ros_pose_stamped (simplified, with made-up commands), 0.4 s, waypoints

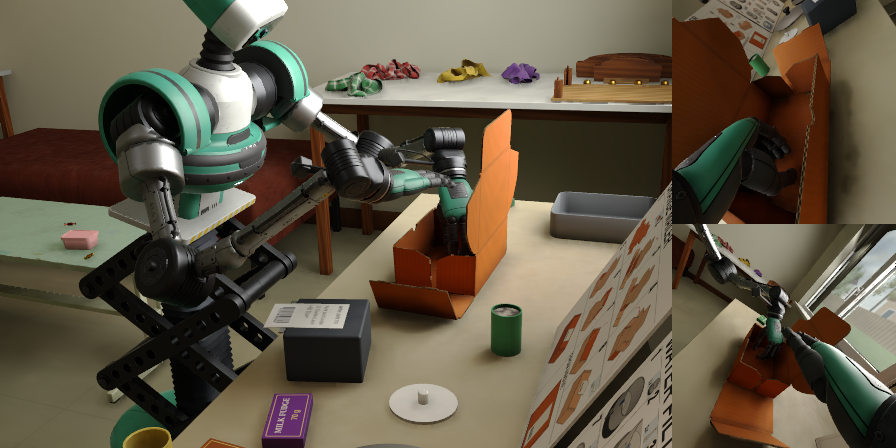R 536 -187 892, 9 37 -93, 20 91 38, 30, tips 58 102 75, 26 142 99, 4 153 102, -18 145 98, -39 123 85. L 553 42 758, -1 0 -100, -54 84 0, 22, tips 15 -28 125, 21 -65 125, 4 -65 125, -13 -66 121, -28 -68 109. Base. Camera 911 -1264 1311, -39 85 -34, 92 40 -6
right_pose: {position: {x: 0.5362, y: -0.1868, z: 0.8924}, orientation: {x: 0.107, y: 0.976, z: 0.190, w: 0.023}}
right_gripper: {position: 0.0303}
right_thumb: {thumb_x: 0.0583, thumb_y: 0.1023, thumb_z: 0.0750}
right_index: {index_x: 0.0262, index_y: 0.1423, index_z: 0.0987}
right_middle: {middle_x: 0.0041, middle_y: 0.1530, middle_z: 0.1024}
right_ring: {ring_x: -0.0178, ring_y: 0.1446, ring_z: 0.0976}
right_little: {little_x: -0.0395, little_y: 0.1228, little_z: 0.0851}
left_pose: {position: {x: 0.5531, y: 0.0416, z: 0.7577}, orientation: {x: 0.280, y: -0.960, z: 0.001, w: 0.003}}
left_gripper: {position: 0.0221}
left_thumb: {thumb_x: 0.0150, thumb_y: -0.0282, thumb_z: 0.1245}
left_index: {index_x: 0.0211, index_y: -0.0654, index_z: 0.1253}
left_middle: {middle_x: 0.0038, middle_y: -0.0652, middle_z: 0.1250}
left_ring: {ring_x: -0.0127, ring_y: -0.0658, ring_z: 0.1214}
left_little: {little_x: -0.0279, little_y: -0.0683, little_z: 0.1090}
base: {forward: 0.0000, left: 0.0000, turn_left: 0.000}

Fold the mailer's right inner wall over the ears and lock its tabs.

right_pose: {position: {x: 0.5370, y: -0.1866, z: 0.8910}, orientation: {x: 0.107, y: 0.976, z: 0.190, w: 0.022}}
right_gripper: {position: 0.0934}
right_thumb: {thumb_x: 0.0258, thumb_y: -0.0054, thumb_z: 0.1247}
right_index: {index_x: 0.0212, index_y: 0.1074, index_z: 0.1235}
right_middle: {middle_x: 0.0042, middle_y: 0.1097, middle_z: 0.1247}
right_ring: {ring_x: -0.0129, ring_y: 0.1096, ring_z: 0.1206}
right_little: {little_x: -0.0292, little_y: 0.1052, little_z: 0.1013}
left_pose: {position: {x: 0.5531, y: 0.0418, z: 0.7467}, orientation: {x: 0.280, y: -0.960, z: -0.001, w: 0.004}}
left_thumb: {thumb_x: 0.0150, thumb_y: -0.0289, thumb_z: 0.1248}
left_index: {index_x: 0.0211, index_y: -0.0658, index_z: 0.1251}
left_middle: {middle_x: 0.0038, middle_y: -0.0643, middle_z: 0.1251}
left_little: {little_x: -0.0279, little_y: -0.0681, little_z: 0.1090}
base: {forward: 0.0002, left: 0.0000, turn_left: 0.000}
